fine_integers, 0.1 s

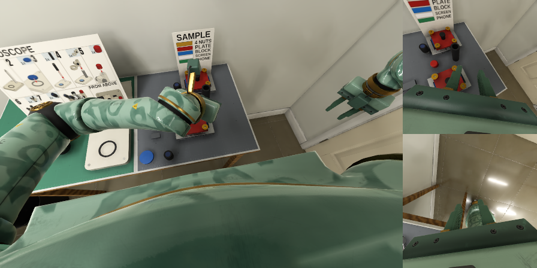R 301 -553 139, 1 0 -100, -87 -49 -1, 37. L 383 -83 217, 57 -44 -69, -61 -79 0, 37. Base. Camera 122 -12 574, 39 -8 -92, -19 -98 0
30115,-55316,13872,-27043,15873,-208,3679,38268,-8285,21694,25314,-8563,10826,3657,0,0,0

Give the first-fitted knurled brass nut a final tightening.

done
